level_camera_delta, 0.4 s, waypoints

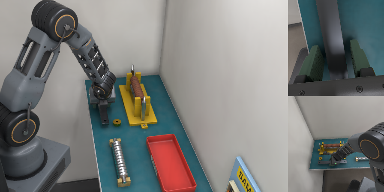R -120 874 1108, -11 87 49, 98 0 22, 46. Camera 898, 4 60 80, 100 -6 0

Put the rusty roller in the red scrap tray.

R514400480499501487503
